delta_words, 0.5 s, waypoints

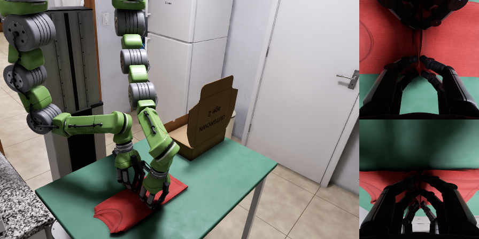R -121 717 764, 23 95 -21, 68 0 73, 4, tips 18 -8 147, 18 12 146, -18 8 149, -18 -6 148. L -45 719 694, -13 98 12, 68 0 74, 1, tips 19 8 147, 18 -9 148, -18 -6 147, -18 11 147. Base. Camera 747, 4 48 88, 100 -7 0

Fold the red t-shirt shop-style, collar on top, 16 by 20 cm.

R up 24 tipaway 0 close 4t500518491i500476488m500470483r500529483 L left 1 up 25 away 1 tipaway 0 close 1t500481490i500528485m500525485r500476487 B500500500
